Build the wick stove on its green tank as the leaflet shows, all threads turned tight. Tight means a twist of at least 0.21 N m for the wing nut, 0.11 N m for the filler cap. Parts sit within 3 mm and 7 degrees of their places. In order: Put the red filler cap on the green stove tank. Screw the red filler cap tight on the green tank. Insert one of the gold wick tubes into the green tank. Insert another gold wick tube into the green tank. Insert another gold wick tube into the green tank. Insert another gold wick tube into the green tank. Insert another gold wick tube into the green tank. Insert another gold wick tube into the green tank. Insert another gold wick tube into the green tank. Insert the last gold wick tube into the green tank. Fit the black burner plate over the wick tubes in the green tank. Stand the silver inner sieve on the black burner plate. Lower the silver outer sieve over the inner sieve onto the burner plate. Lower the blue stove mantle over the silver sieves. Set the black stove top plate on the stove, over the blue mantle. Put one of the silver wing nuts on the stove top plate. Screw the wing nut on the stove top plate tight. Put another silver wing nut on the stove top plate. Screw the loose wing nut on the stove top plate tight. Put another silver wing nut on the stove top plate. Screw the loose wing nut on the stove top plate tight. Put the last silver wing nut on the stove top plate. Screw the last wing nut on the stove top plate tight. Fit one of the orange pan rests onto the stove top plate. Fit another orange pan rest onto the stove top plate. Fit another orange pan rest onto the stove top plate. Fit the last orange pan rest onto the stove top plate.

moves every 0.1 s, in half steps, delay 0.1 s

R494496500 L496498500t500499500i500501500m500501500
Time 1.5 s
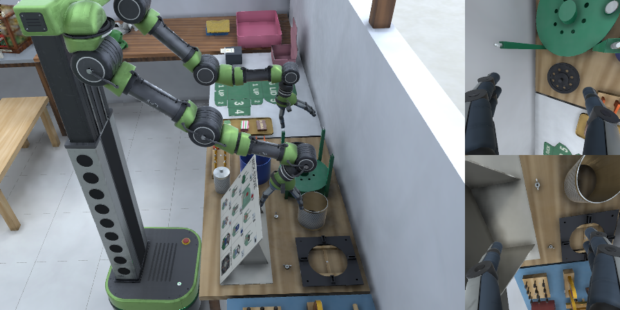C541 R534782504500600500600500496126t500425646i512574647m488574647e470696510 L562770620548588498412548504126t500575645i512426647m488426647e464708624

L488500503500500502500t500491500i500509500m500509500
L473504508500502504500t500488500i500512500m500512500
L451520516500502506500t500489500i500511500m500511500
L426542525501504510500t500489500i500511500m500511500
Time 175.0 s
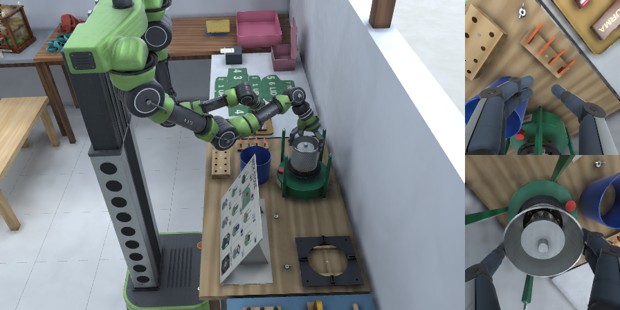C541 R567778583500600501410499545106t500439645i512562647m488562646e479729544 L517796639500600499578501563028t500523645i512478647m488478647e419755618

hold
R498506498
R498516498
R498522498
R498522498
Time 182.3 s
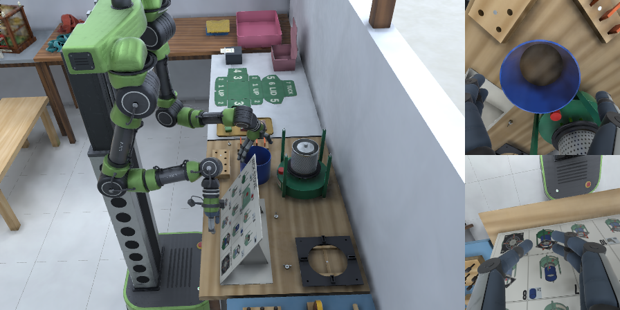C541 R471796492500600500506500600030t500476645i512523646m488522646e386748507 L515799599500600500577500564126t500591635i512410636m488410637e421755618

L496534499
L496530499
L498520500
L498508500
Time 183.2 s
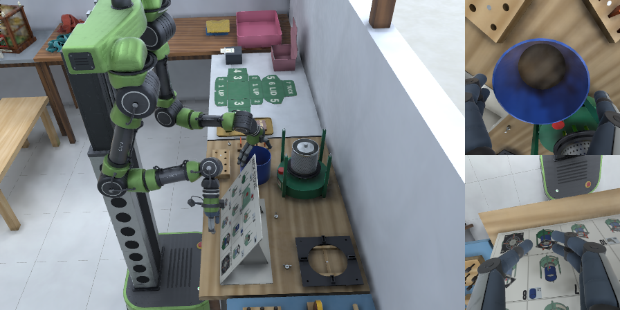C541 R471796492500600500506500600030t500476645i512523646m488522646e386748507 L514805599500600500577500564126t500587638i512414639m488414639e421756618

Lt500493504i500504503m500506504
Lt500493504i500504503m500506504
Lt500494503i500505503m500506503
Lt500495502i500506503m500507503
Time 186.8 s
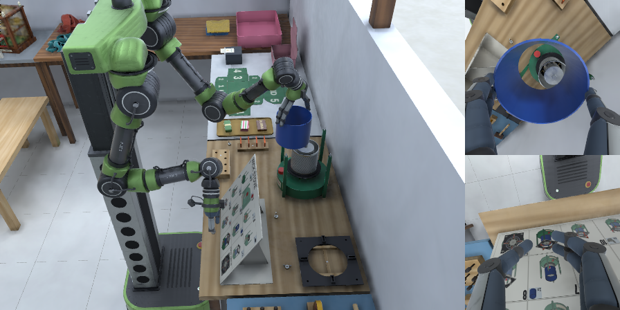C541 R471796492500600500506500600030t500476645i512523646m488522646e386748507 L558739583499600501579500561126t500576644i512422644m488422644e480731597

L548568503
L520594501
L502610500
L496612501i500519506m500523507
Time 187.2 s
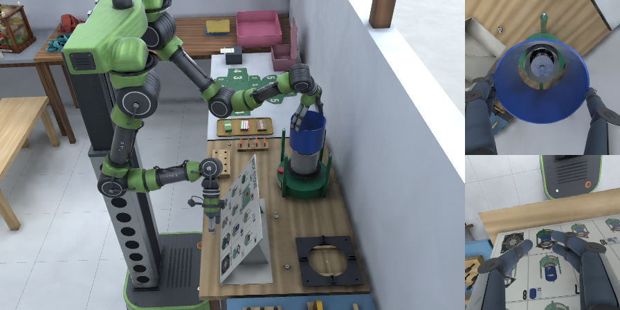C541 R471796492500600500506500600030t500476645i512523646m488522646e386748507 L567751583500600501577500563126t500576644i512422644m488422644e479732598

L496608501
L496602501
L498582502
L496560501
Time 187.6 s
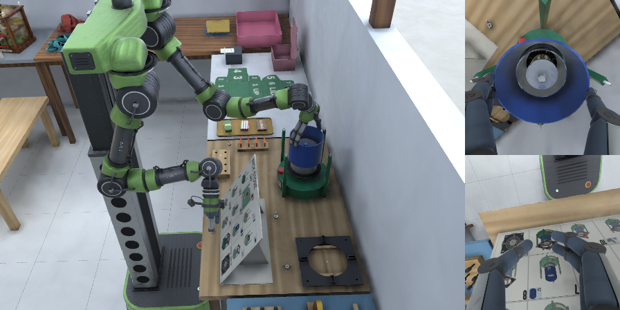C541 R471796492500600500506500600030t500476645i512523646m488522646e386748507 L567770583500600500577499563126t500576644i512422644m488422644e474737600

L498530500
hold
L498500500
hold
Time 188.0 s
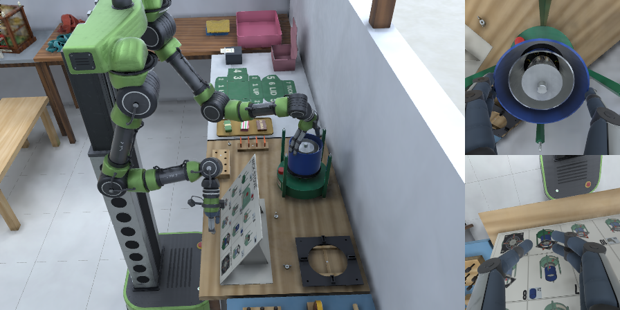C541 R471796492500600500506500600030t500476645i512523646m488522646e386748507 L567776583501600500577499563126t500576644i512422644m488422644e473737600

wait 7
L497496504
hold
hold
hold
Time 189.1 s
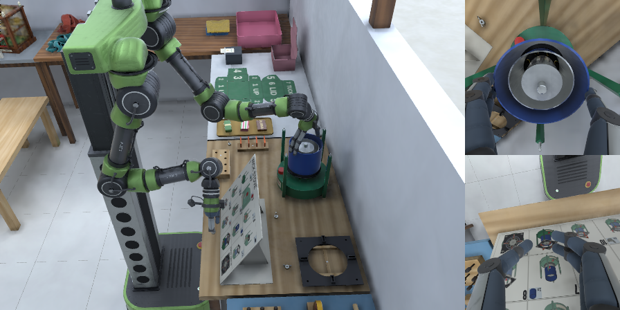C541 R471796492500600500506500600030t500476645i512523646m488522646e386748507 L567776583501600500577499563126t500576644i512422644m488422644e473737600

L496504501500500502500
L495512503
L495516503
L497516504
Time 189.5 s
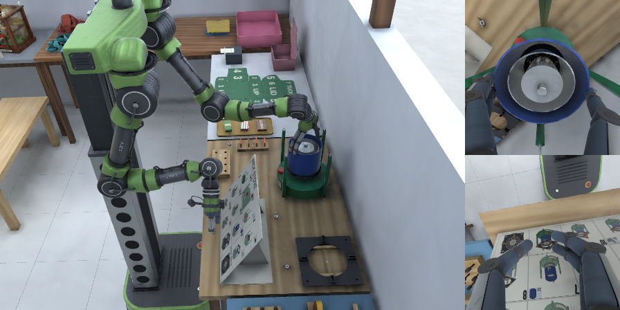C541 R471796492500600500506500600030t500476645i512523646m488522646e386748507 L566778584500600500577500563126t500576644i512422644m488422644e473738600

hold
hold
hold
hold
hold
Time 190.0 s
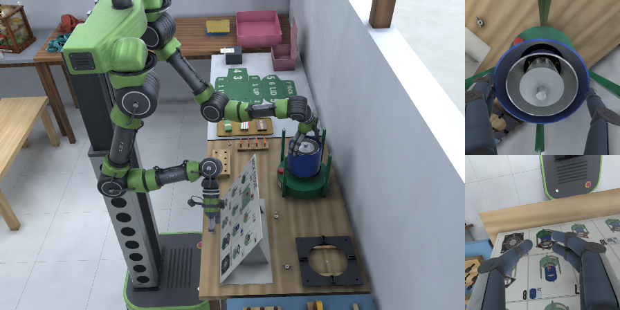C541 R471796492500600500506500600030t500476645i512523646m488522646e386748507 L567779584500600500577500563126t500576644i512422644m488422644e472738600

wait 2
R505478495498502502500 Lt500487505i500509504m500512505
R515460482496506501500 Lt500501500i500500501m500500501
R534456448495516503500 Lt500501500i500498499m500498499
R545464416495526505500 Lt500502499i500498498m500498498
R539482386497536506500 Lt500503499i500497497m500497497
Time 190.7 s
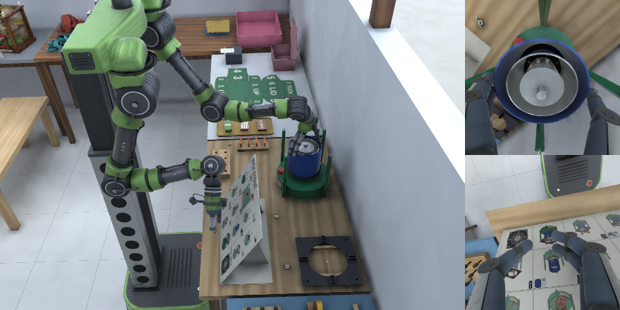C541 R475791487499600499511501599030t500476645i512523646m488522646e395751511 L566779584500600500577500563126t500579643i512420644m488420644e472738600

R523498372502542502500 L498496500t500510494i500492494m500492494
R497514366505546497500 L498478500t500514490i500487491m500487491
R478522372505548495500 L494460501t500510493i500491494m500491494
R466526388501544494500 L485448506i500496497m500496497
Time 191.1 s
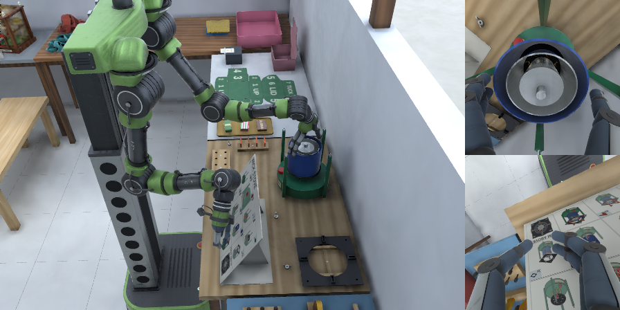C541 R479791465498600501536500593030t500476645i512523646m488522646e410754515 L567777584500600500577500563126t500589637i512411637m488411637e473738600

R463526408499540496500 L472448514500504498500t500501499
R469524435496530497500 L445456530500510498500i500501501
R478518456496522499500 L418466547502514498500t500499500
R487510478496512501500 L398478560502518500500
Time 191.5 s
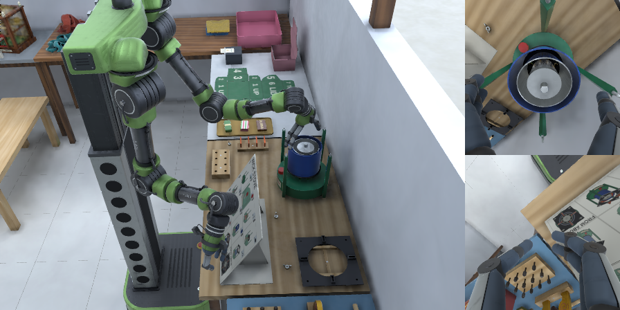C541 R473795449501600502556498583030t500476645i512523646m488522646e415755514 L561769587501600500579499561126t500592635i512410636m488410636e467742603

L389484567500522500500
R496500499 L387492570500524500500
L389500571500526500500
L391514569500528500500
